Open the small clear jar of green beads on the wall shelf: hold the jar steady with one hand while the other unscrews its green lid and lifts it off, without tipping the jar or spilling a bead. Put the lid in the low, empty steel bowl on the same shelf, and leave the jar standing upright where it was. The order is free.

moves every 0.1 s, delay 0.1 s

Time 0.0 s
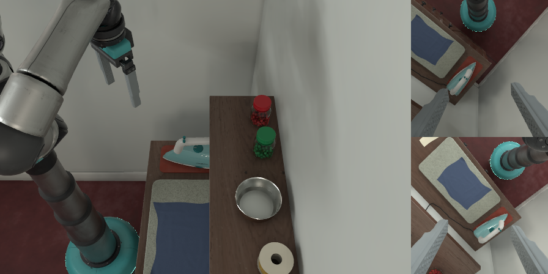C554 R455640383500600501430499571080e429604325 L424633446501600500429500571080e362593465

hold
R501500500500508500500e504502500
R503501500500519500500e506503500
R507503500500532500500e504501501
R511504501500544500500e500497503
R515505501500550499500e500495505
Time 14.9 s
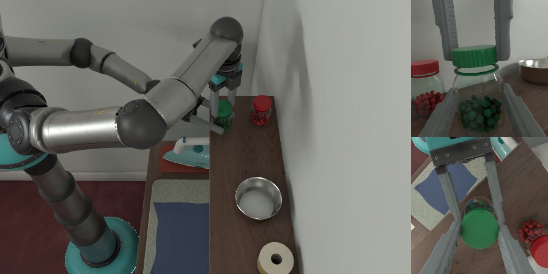C554 R511680405501600500571499571046e470627351 L515692403586499449449499414054e404685466

R499498501500455501500
R499498501500462501500
R499499501500478500500
R499500501500492500500e502503500
hold
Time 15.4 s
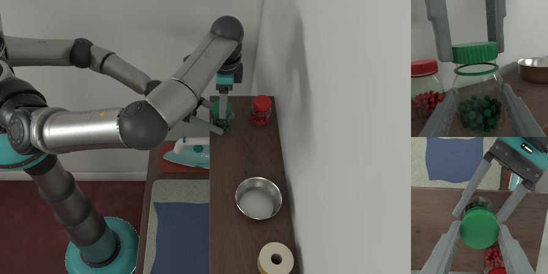C554 R510680405500600500505500600046e471628351 L514693403586500449449500414053e404685466

R500500501
hold
R499499501
R499492501
R500485500
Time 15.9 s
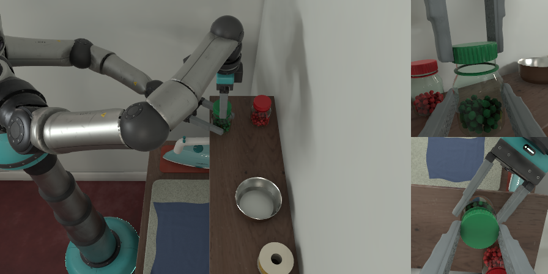C554 R510680405500600500504500600046e471629351 L514693403586500449449500414054e404685466

R503485493
R506491482
R511500467500501500500
R515506456
R517510452
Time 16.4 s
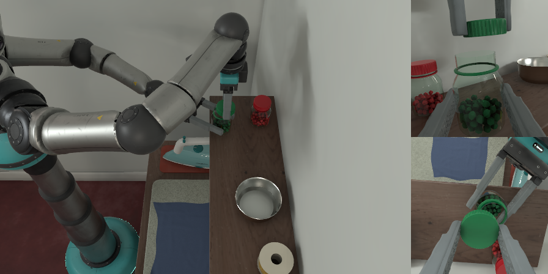C554 R513675397500600501504499600046e470629347 L514693402586500449449500414054e404685465

R517511452
R517512452
R517513452499501500500e497519483
R517515452
R517515454
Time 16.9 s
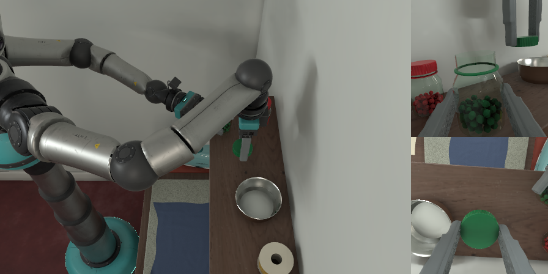C554 R522681370500600501505499600046e468638335 L514693402586500449449500414054e404685465

R515513459
R512512466
R508508477
R505505486
R503502494
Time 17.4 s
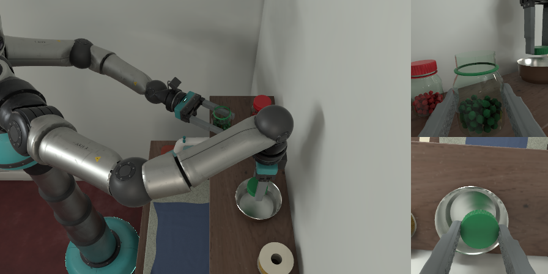C554 R529688350500600500505500600046e467643331 L514693402586500449449500414054e404685465

hold
hold
hold
hold
R500508500
R500516500
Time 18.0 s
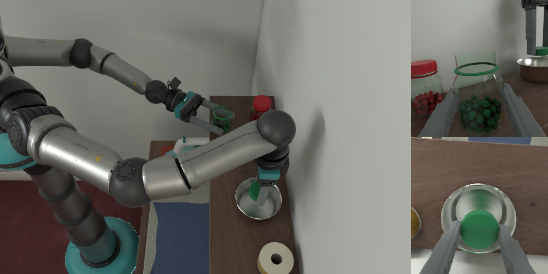C554 R530689348500600500505500600046e467643331 L514693402586500449449500414054e404685465

R499523499
R499526499
R500524500
R500519500
R500513500
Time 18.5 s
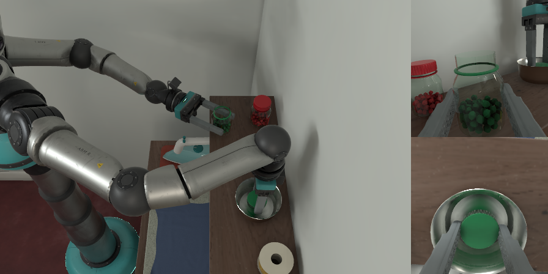C554 R530700348500600500505500600046e466648329 L514693402586500449449500414054e404685465

R500507500
R499503500
hold
R500500500
hold
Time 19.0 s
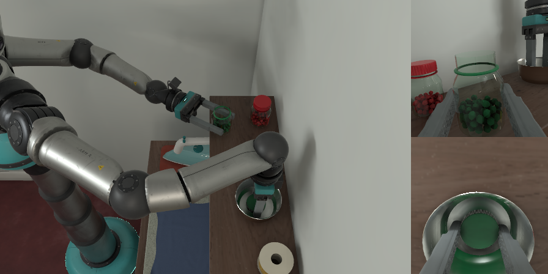C554 R530704348500600500505500600046e466650328 L514693402586500449449500414054e404685465

R500500500500500500510
R500500500500500500506
hold
hold
R500499500
R500492500
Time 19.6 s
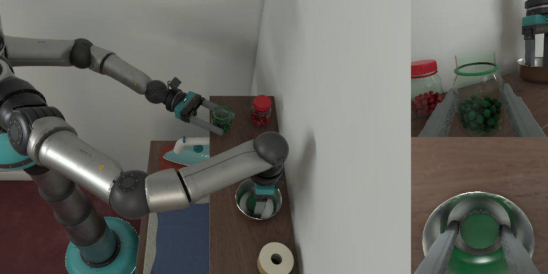C554 R530704348500600500505500600052e466650328 L514693402586500449449500414054e404685465

R500482500
R500469500
R499460503
R495462512e502488507
R491471523e502490507
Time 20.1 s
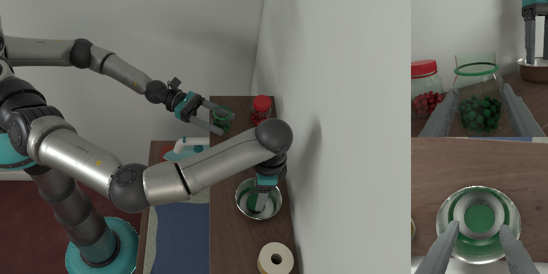C554 R530692348500600500505500600052e466645330 L514693402586500449449500414054e404685465

R488480536
R485485546
R482489549
R482490549
R482489549
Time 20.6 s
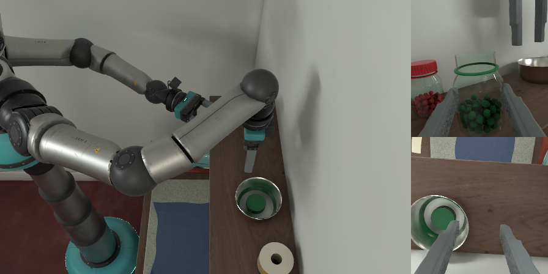C554 R523680369500600500505500600052e468638335 L514693402586500449449500414054e404685466

R482489549
R483490549501499500500e505485523
R484490546e505487524
R486495539
R489501531
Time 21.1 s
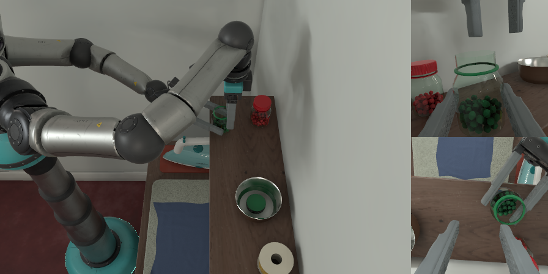C554 R514674396500600500504500600052e470629346 L514693402586500449449500414054e404685465

R493512518
R497520508
R500519502
R500512500
R500506500
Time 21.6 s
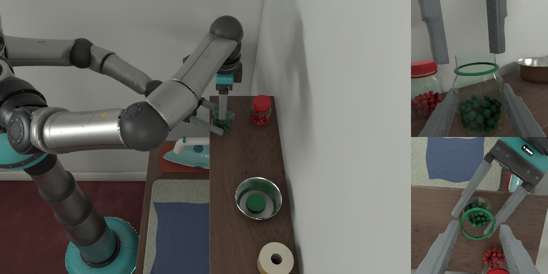C554 R510681405500600500504500600052e471629351 L515693402586500449449500414054e404685465

hold
R500500500
hold
R500500500500499500460
R500500500500499500460
R500500500500500500460
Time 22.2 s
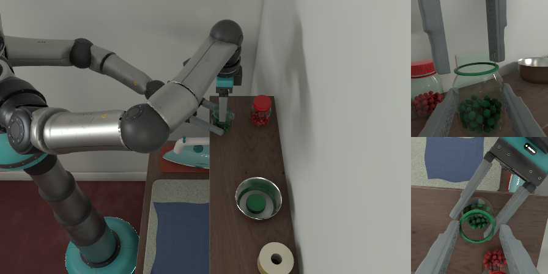C554 R510682405500600500504500600047e471629350 L514693402586500449449500414054e404685465

R500499501500500500460
hold
hold
L499500498501500500527
hold
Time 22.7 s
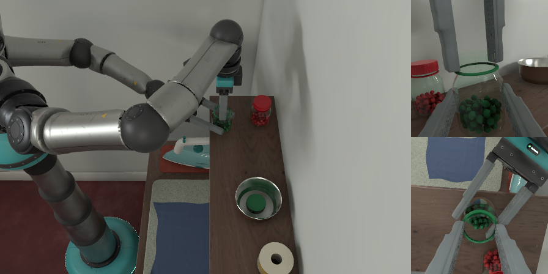C554 R510682405500600500504500600040e471629351 L515693403586500449449499414054e404685466

R500500501
hold
hold
hold
L499500501
R503499498 L495500503
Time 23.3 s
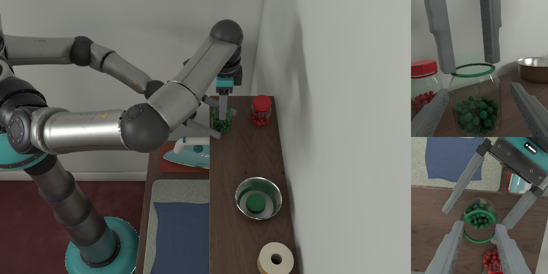C554 R510682405500600500504500600040e471629351 L514693402586500449449500414080e405683466

R507499495 L488500507
R513500492 L476500515
R519500488 L466500520
R524499485 L462500523
R528499482 L461500522
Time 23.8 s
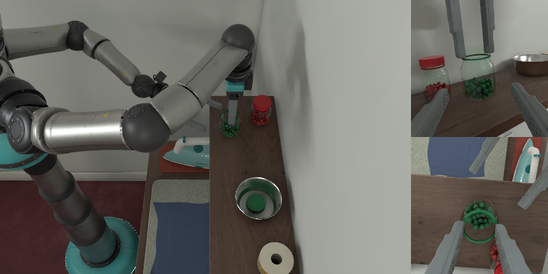C554 R517682401500600500504500600040e472630351 L502693410586500449449500414080e400678477

R530499481 L466500519
R529499481 L472499516e478495521
R526500484 L481499511
R523501486 L489499506
R518503489 L495501502
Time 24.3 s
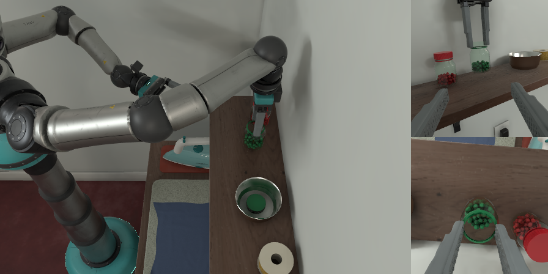C554 R532682391500600500504500600040e474631357 L487692419586500449449500414080e387674491

R513505492
R508508496 L499500499
R503511498
R501509499
R500506499
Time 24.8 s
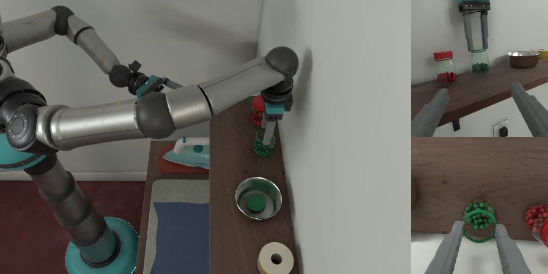C554 R537687388500600500504500600040e476634361 L486693419586500449449500414080e386675492

hold
hold
R500500501500500500516
hold
hold
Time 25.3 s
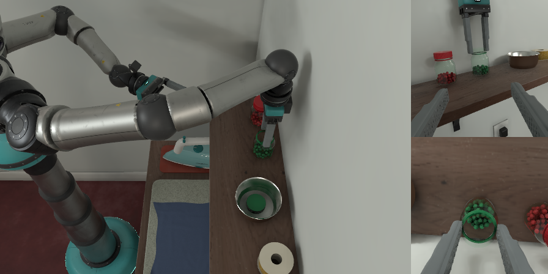C554 R537688388500600500504500600049e476634361 L486693419586500449449500414080e386674492

hold
R500499499
R500494500
R500486500
R498476500
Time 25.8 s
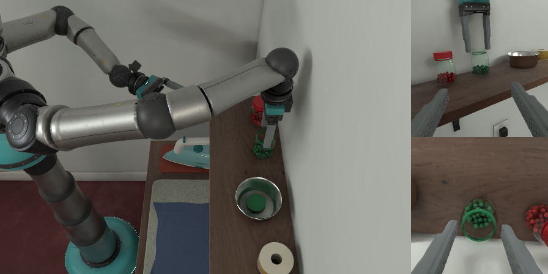C554 R537686388500600500504500600056e476634361 L486693419586500449449500414080e386675492

R494469500
R485471500e494489489
R475477499
R466482498
R460486499
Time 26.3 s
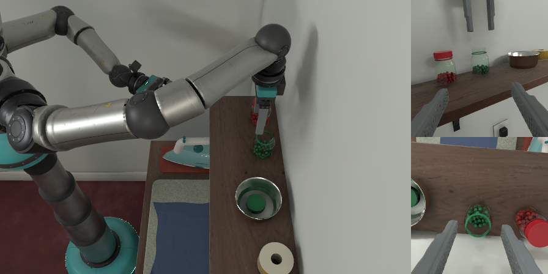C554 R529671388500600500504500600056e473628357 L486693419586500449449500414080e386675492

R463490500
R470492501
R480495500
R488497500
Re498496499
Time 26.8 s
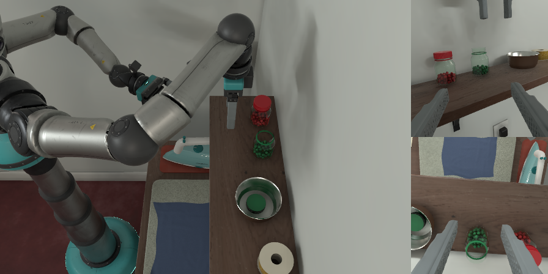C554 R513666388501600500504500600056e468628343 L486693419586500449449500414080e386675492

R499500500
hold
hold
hold
hold
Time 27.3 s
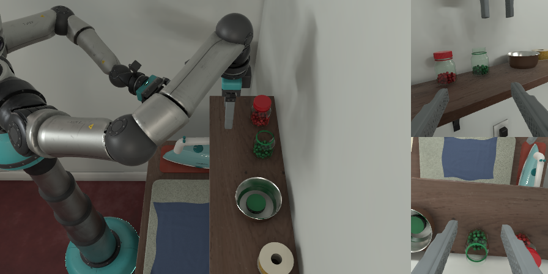C554 R513666388500600500504500600056e467627342 L486693419586500449449500414080e386675492

hold
hold
hold
hold
hold
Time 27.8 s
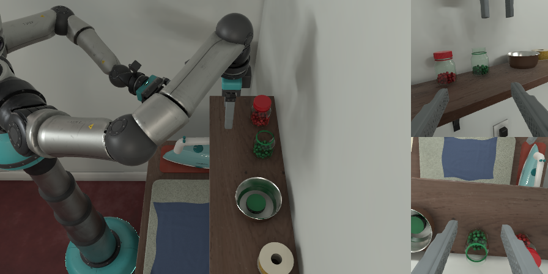C554 R513666388500600500504500600056e467627342 L486693419586500449449500414080e386675492

done
